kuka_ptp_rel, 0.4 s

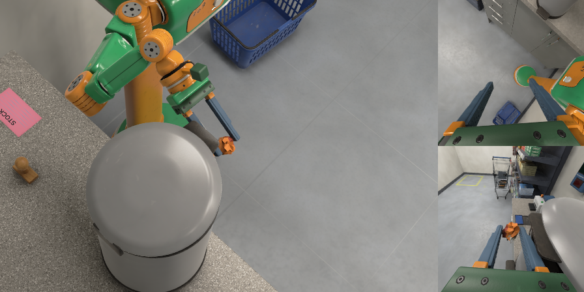R joints 98 73 -44 118 -106 94 42, 428 -284 364, 86 -4 -51, -6 -100 -2, 37. L joints 160 36 -131 66 -32 107 -20, 335 189 368, 10 -27 -96, -72 -68 12, 80. Torso joints 857. Camera 694 -752 1472, -22 37 -90, 74 67 10

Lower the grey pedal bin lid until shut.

R: PTP_REL {A1 7.67, A2 -10.30, A3 -7.02, A4 -4.34, A5 -11.53, A6 14.49, A7 10.80}
R: GRIP(36.0)
L: PTP_REL {A1 0.22, A2 0.29, A3 -0.04, A4 0.71, A5 -0.03, A6 -0.31, A7 0.23}
SET_torso({t1 1.2})
